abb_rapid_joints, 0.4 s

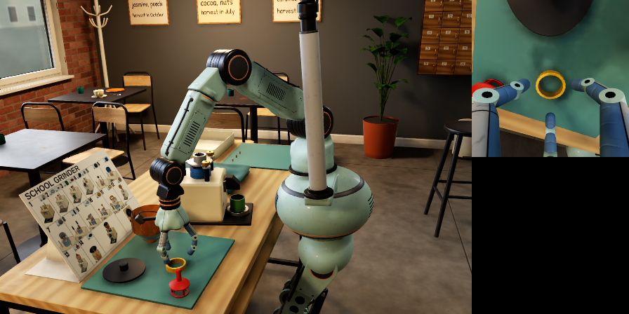R joints -53 47 95 -6 36 154, 308 436 62, -1 0 -100, -10 -99 0, 71, tips 0 -44 146, 38 22 147, -37 22 146. Torso joints 313. Base. Camera -233 1433 738, 31 -89 -33, -95 -31 -3
MoveAbsJ [-53.4,47.0,95.0,-5.8,35.6,153.8], vmax, fine, tool0;
g_MoveTo 71.3;
Set_thumb [0.0,-44.0,146.4];
Set_index [37.9,21.8,146.5];
Set_middle [-37.4,21.7,146.2];
Set_torso [313.3];
Set_base [0.0,0.0,0.0];

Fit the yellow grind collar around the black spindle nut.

MoveAbsJ [-53.3,47.6,95.0,-5.8,34.9,153.8], vmax, fine, tool0;
g_MoveTo 71.5;
Set_thumb [0.0,-44.2,146.4];
Set_index [37.2,21.7,146.1];
Set_middle [-37.7,21.8,146.3];
